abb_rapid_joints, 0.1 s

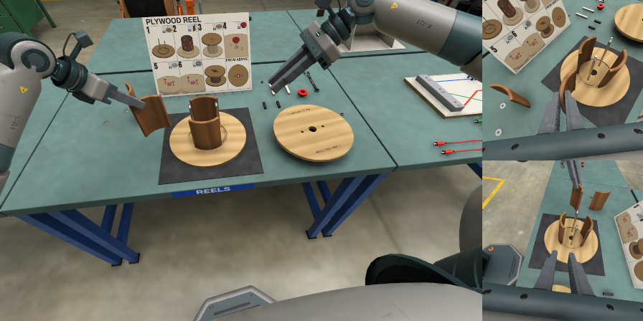R joints 89 61 -82 97 -57 67 -50, 624 -251 1102, 10 69 -72, 99 -15 -1, 24. L joints 58 32 -37 99 -113 88 -4, 721 139 1043, 37 -48 -79, -78 -62 1, 11. Torso joints 731. Base. Camera 129 -21 1449, 59 -16 -79, -26 -97 0
T_ROB_R: MoveAbsJ [89.1,61.2,-81.8,97.4,-56.7,66.9,-49.6], vmax, fine, tool0;
T_ROB_R: g_MoveTo 23.5;
T_ROB_L: MoveAbsJ [57.8,31.8,-36.9,99.3,-112.8,87.5,-4.4], vmax, fine, tool0;
T_ROB_L: g_MoveTo 10.8;
Set_torso [731.0];
Set_base [0.0,0.0,0.0];

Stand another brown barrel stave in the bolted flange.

T_ROB_L: MoveAbsJ [56.4,29.5,-39.0,106.6,-124.1,89.2,14.0], vmax, fine, tool0;
T_ROB_L: g_MoveTo 0.0;
Set_base [-0.1,0.0,0.0];
